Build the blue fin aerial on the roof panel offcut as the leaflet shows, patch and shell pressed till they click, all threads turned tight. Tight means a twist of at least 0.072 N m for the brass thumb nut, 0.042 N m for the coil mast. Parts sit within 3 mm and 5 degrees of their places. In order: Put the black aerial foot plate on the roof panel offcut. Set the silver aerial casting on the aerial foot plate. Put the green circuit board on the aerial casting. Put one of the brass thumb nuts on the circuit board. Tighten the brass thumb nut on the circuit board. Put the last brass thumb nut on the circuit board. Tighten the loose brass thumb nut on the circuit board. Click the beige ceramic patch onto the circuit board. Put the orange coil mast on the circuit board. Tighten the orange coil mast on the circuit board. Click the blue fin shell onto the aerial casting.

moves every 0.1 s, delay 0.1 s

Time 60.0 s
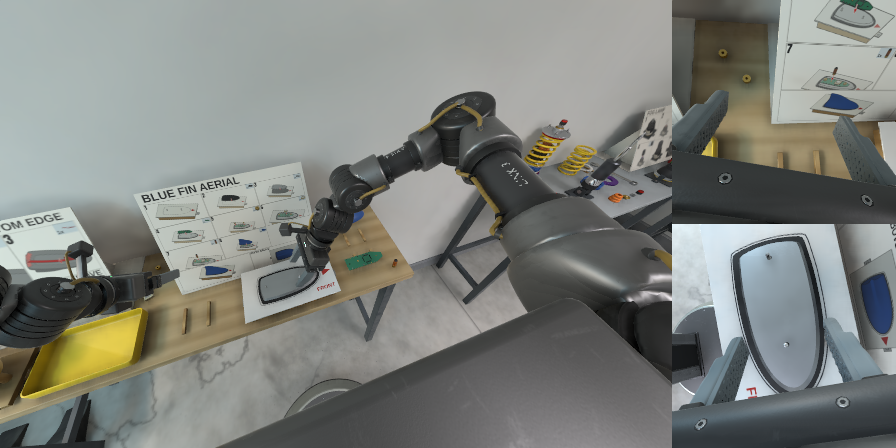C549 R475639330451585482466500594069e563548352 L391622317492574566599500513097e349576234

R548497519499500504500
R547496519499499503495
R547496519499499503500
R548497519499500502500
R547498518499500502500
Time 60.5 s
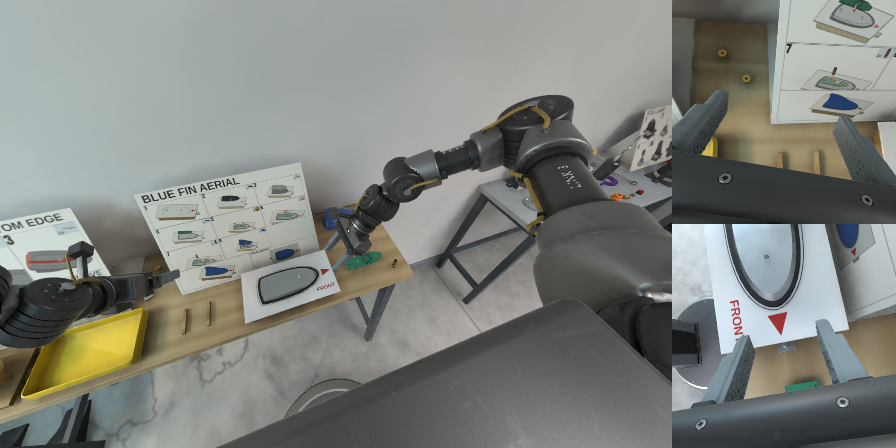C549 R502637341445581480465500594057e597548345 L391622317491574566599500513097e349576234

R545497518499500502500e540503481
R540497516e534505482
R532498512500500501500e526501486
R522499509
R513499506
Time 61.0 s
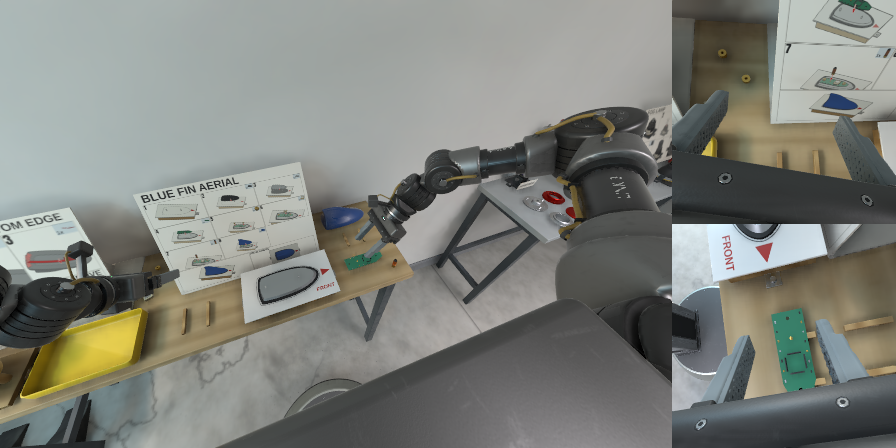C549 R523635349442579479465500594057e612548337 L391622317491575566599500513097e349576234

R506499502499500500500
hold
hold
hold
R499504500
R497509499
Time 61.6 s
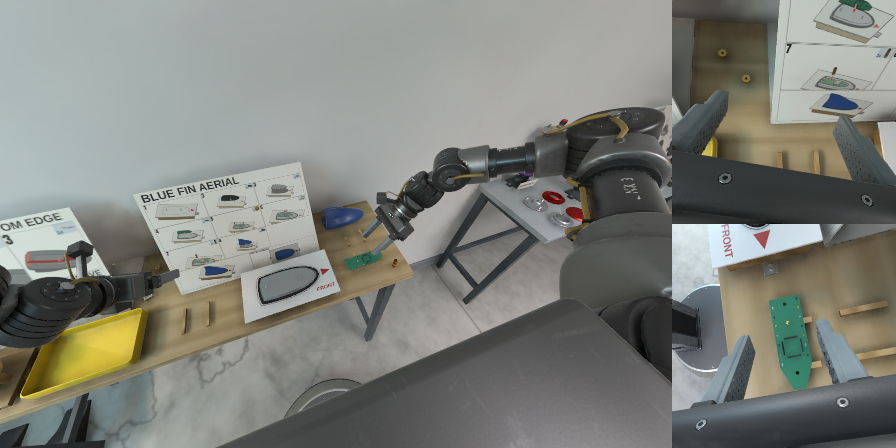C549 R525635350442579478465500594057e613548336 L391622317491575566599500513097e349576234

R495517498
R493523497
R493526497
R493524498
R495520498
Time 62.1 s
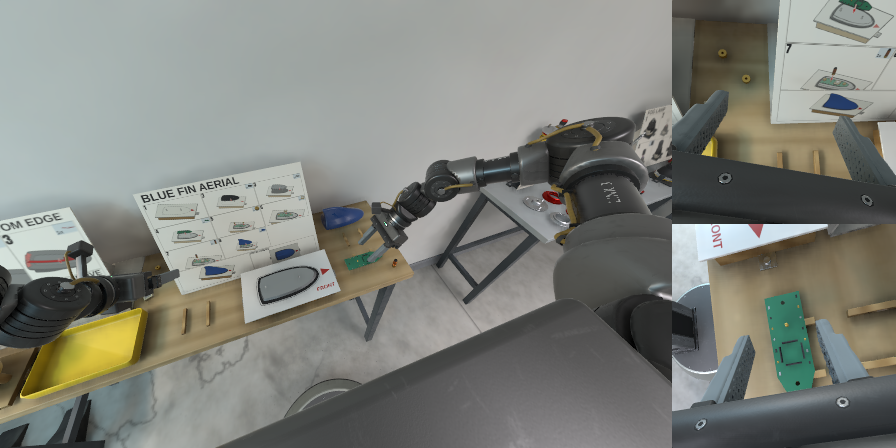C549 R522646349442579478465501594057e608555339 L391622317491575566599500513097e349576234

R497516499
R498512499
R498509499
hold
R500501500
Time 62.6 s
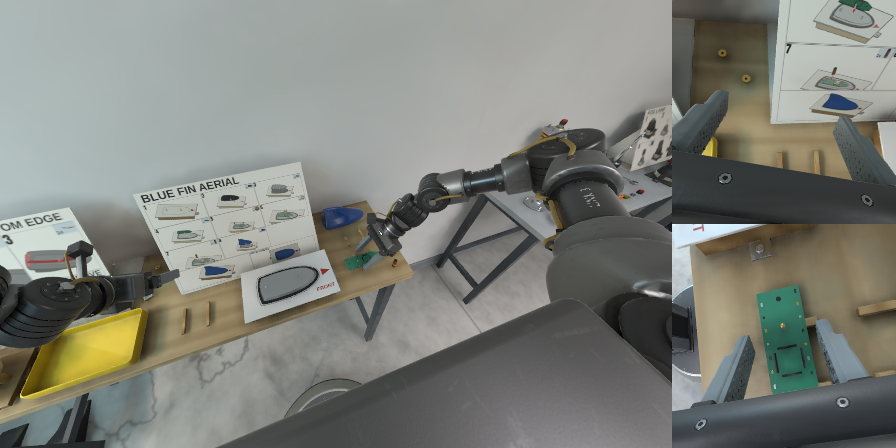C549 R521653348442579478465501594057e606559340 L391622317491575566599500513097e349576234

hold
hold
R500500500500500500480
hold
hold
hold
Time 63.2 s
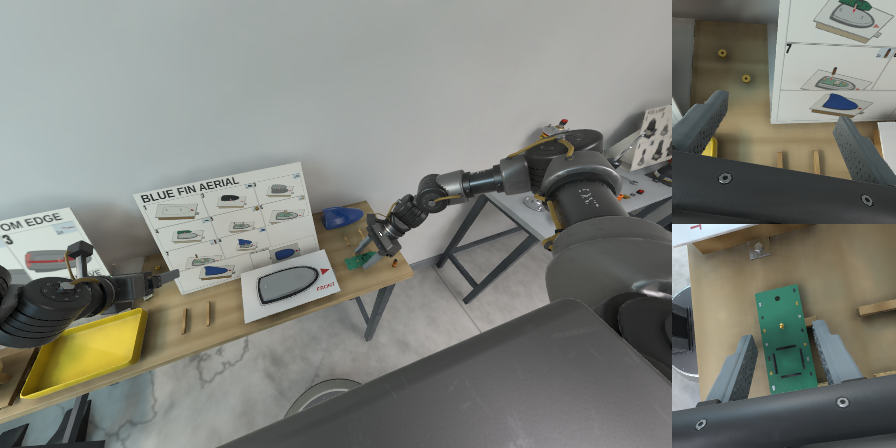C549 R521653348442579478465500594044e606559340 L391622317491575566599500513097e349576234

hold
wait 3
R500495500
R499490499
R495482498
R488477496
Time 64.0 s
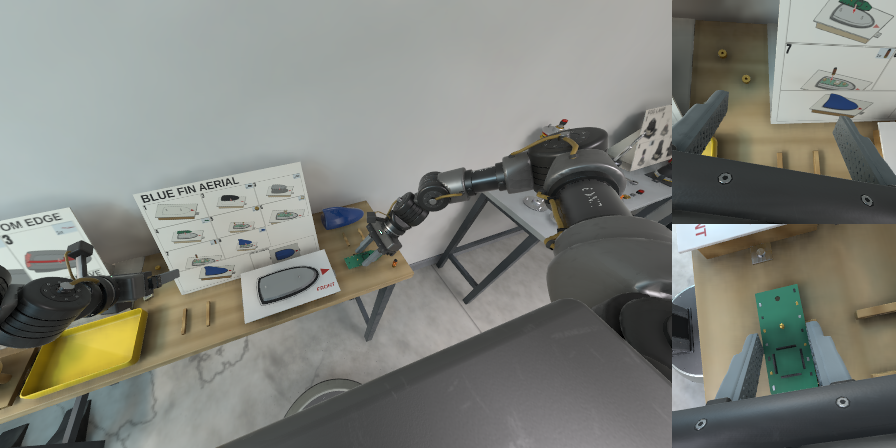C549 R520650348442579478466500594041e607558340 L391622317491575566599500513097e349576234

R475476492e487487509
R462479488500499500500e476489513
R454483485e468492516
R452486483499499500500
R451489481
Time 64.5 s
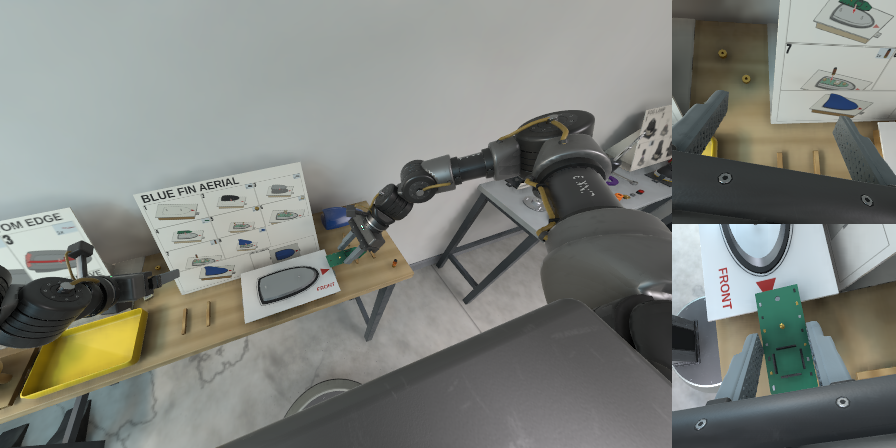C549 R504640343443579478465501594041e599552344 L391622317491575566599500513097e349576234

R452491481
R453494480
R453496479500500501500
R454500479
R456503479e455506505
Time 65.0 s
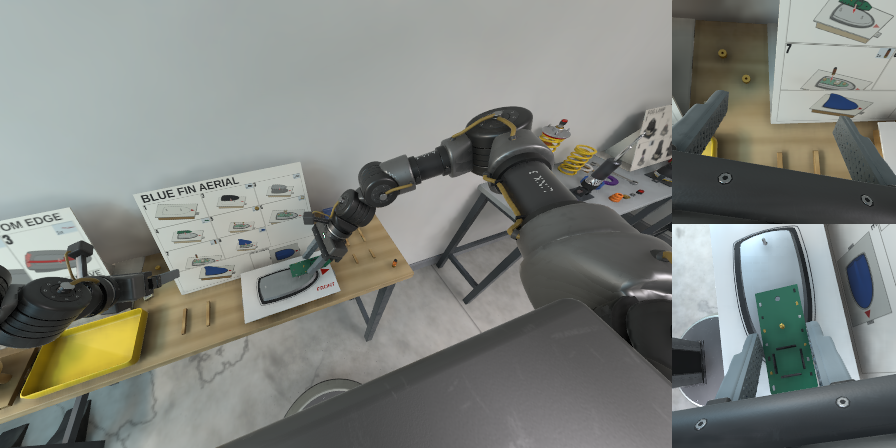C549 R479636332442578477464501593041e577553351 L391622317491575566599500513097e349576234

R461506481501501500500e458505503
R470507485
R479505489
R488503494
R495502498
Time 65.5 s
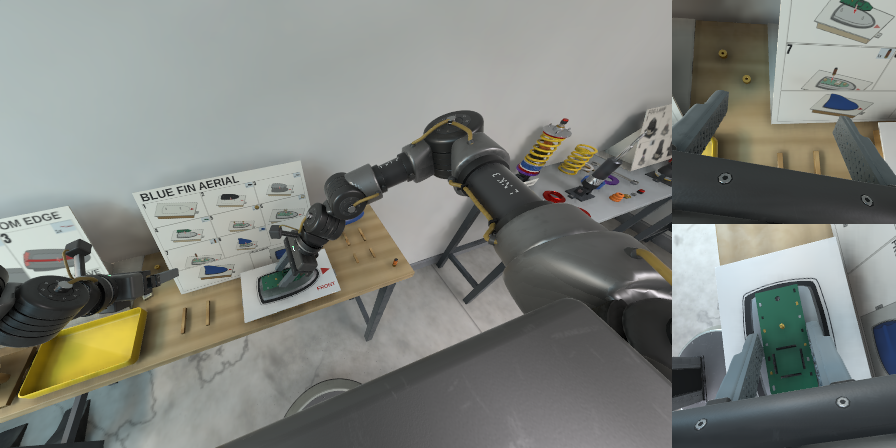C549 R462638324442579478465500594041e557556352 L391621317491574566599500513097e349575234

hold
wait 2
R501501500
R501503500500501500500
R501505500
R500506499
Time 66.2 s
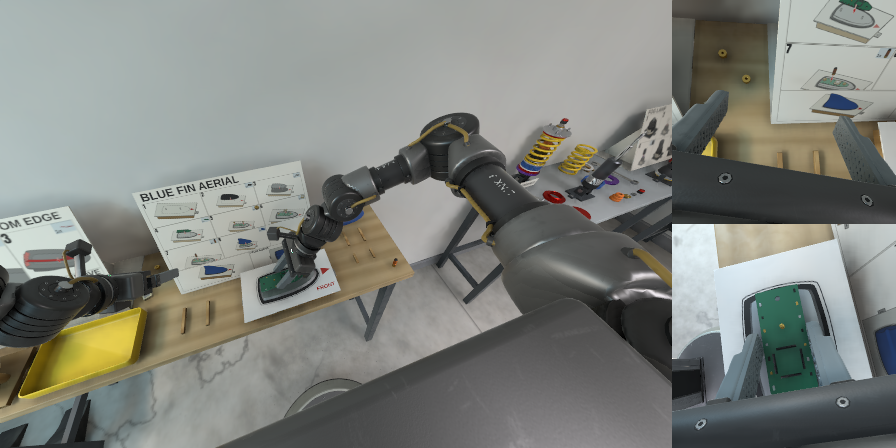C549 R461639324442579478465500594041e557557352 L391621317491575566599500513097e349575234

R500506500
R500505500
R500505500
R500505500
R500504500
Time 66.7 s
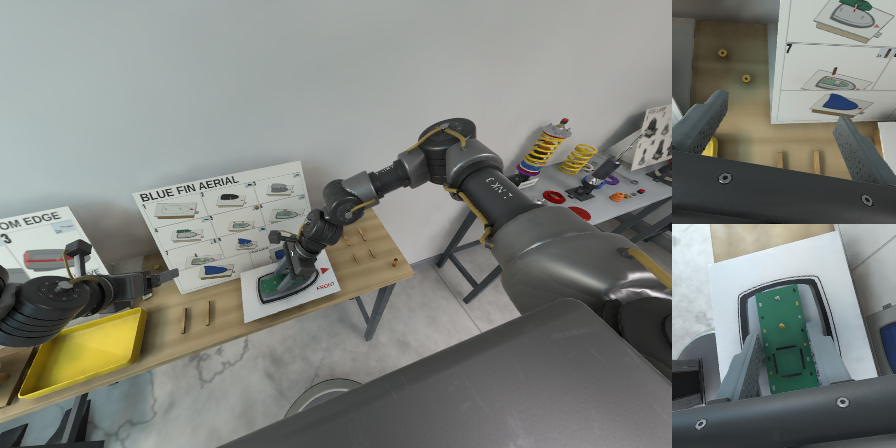C549 R461642324442579478466500594041e557559352 L391621317491575566599500513097e349575234

hold
hold
R500500500500500500510
R500500500500500500509
hold
hold
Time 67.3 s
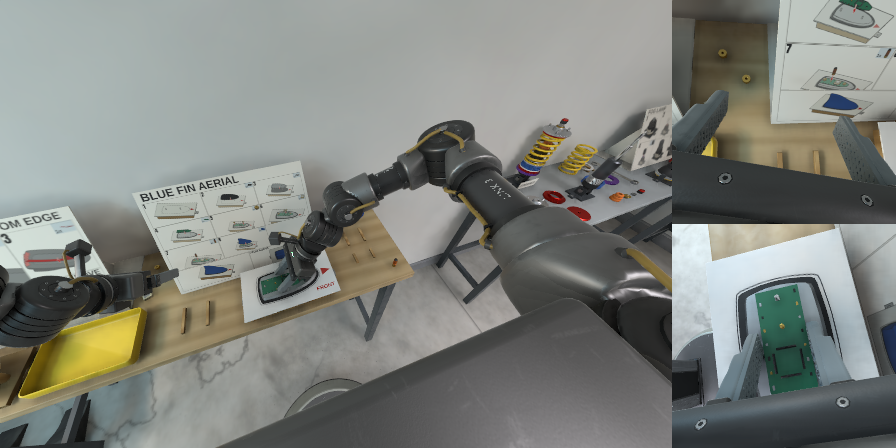C549 R461643324442578479466500594051e557560351 L391621317491575566599500513097e349575234

hold
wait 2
R500495499 L497502502499500500493e499498497
R502489500 L492505504499501500471e499496492
R508483506500504500500 L485510508498502500500
R517482511500510500500 L479514511498503500460
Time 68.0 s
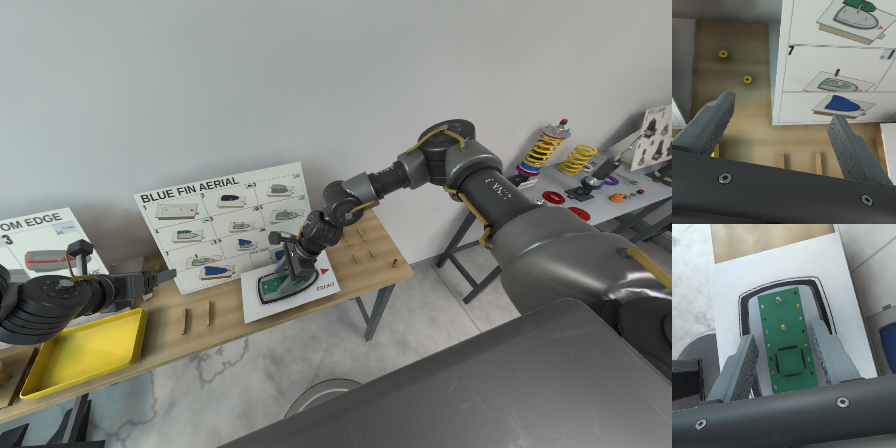C549 R462642324442578479466500594050e557559351 L389623318492575566599500512078e348575233

R528484520500517501500 L472518516498504500468
R539488527500522501500 L469521519497505500478
R545490531499525501500 L474521520498506500500
R547490532500526501500e550491491 L482519519498506500500
R547491531500526500500 L491514515499504500500
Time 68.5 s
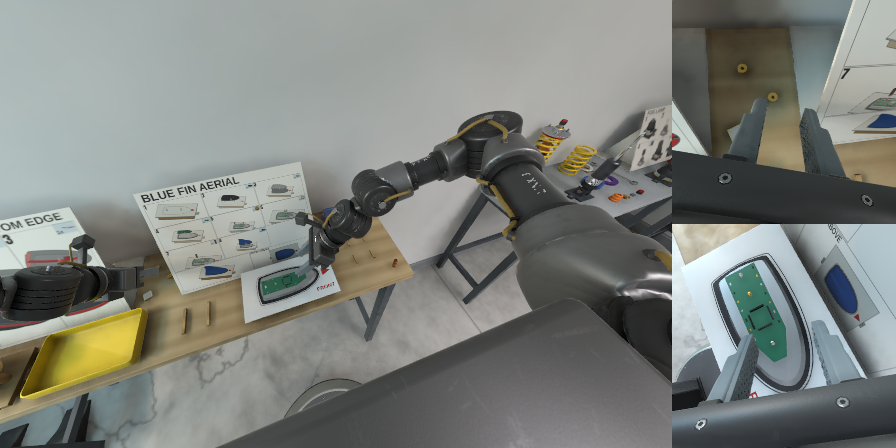C549 R480634336437578500501501600050e582554350 L375633327498578562600501503031e349579229

R547490531500526500500 L497509511
R548491530500526501500 L500505505500501500500
R548490529501526501500
R549490529501526501500e536491484
R549490528501525501500e532487484
